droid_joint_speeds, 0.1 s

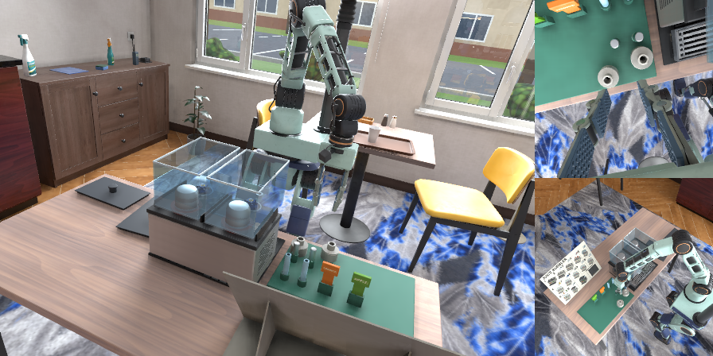R joints -17 30 23 105 -16 48 48, 419 273 206, 0 -1 -100, 0 -100 1, 43. Torso joints 348. Base. Camera 1327 389 691, -85 -29 -44, -37 92 11

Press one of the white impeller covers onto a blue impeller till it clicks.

[-0.34, 0.42, -0.16, -0.05, -0.19, -0.37, 0.33, 0.71, 0.000, 0.000, 0.000, 0.00]
